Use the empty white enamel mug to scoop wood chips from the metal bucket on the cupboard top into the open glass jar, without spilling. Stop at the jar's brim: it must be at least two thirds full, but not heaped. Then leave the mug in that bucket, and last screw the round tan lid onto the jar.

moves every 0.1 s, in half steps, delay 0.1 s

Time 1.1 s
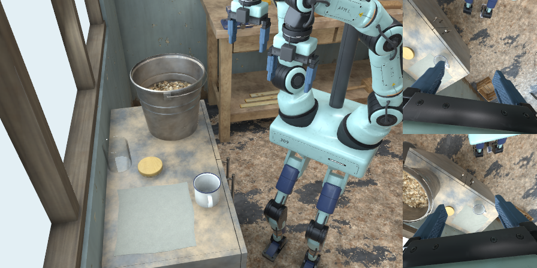C541 R531632502500600500580500440094e569607557 L554637455500600500580500440094e617613476

hold
R490506497504496501500 L501506496504496501500
R478516491508490502500 L503512488510492501500
R459528484513480504500 L505524476518484503500
R445538475519472506500 L507532469524478503500
R435544473525466507500 L508538465528474504500
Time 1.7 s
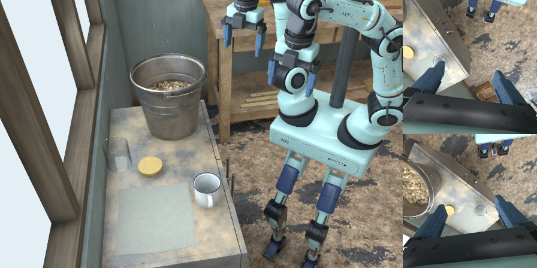C541 R525636499497600507586506449094e562608554 L555641452498600509585507447094e619613473

R432546470526464510500 L509538463530472505500
R431546471524464509500 L507538462532472505500
R431546471524466509500 L507538462530472505500
R431548473524466509500 L507538462530474505500
R429550473524466509500 L506538464529474507500
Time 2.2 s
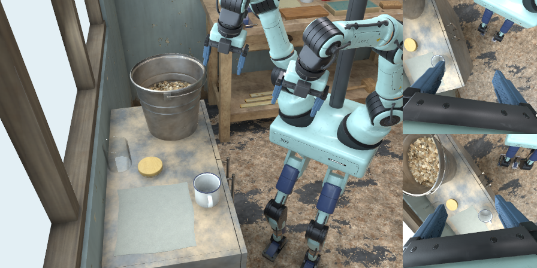C541 R511645493487596524595519475094e548611546 L556649444491595530593519468094e622614466

R428552475525464507500 L506540466529472507500
R428554477525466507500 L505542468530472505500
R427556480524466509500 L503544470530472505500
R426558482524466509500 L502546471530474505500
R427560485524464509500 L501548475532474505500
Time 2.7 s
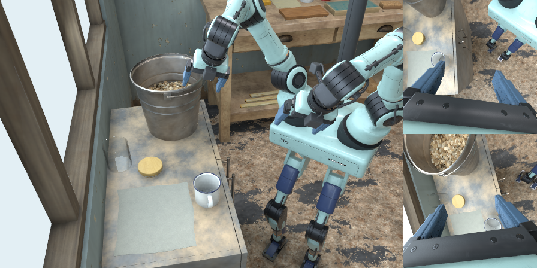C541 R494658488473589537596527506094e535618536 L557658437478585548596527495094e625616459

R427562485524464509500 L499548477530472505500
R427564487524464509500 L497550480530472505500
R426566489524466509500 L497550482530472505500
R428568491524466509500 L496552484530474505500
R429568494524466509500e465534485 L496552484530474505500
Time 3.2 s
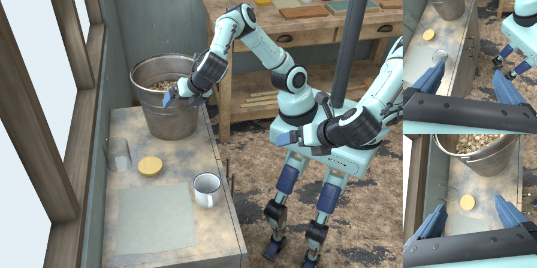C541 R477672484455578544588529538094e528624530 L557670432463570561593529523094e626619454

R429568494525464507500 L494552486530472505500
R428570496525464507500 L493550488530472505500
R428570498524464509500 L493550488530472505500
R429570500524466509500 L493550488530472505500
R429570500524466509500 L493552488530472505500
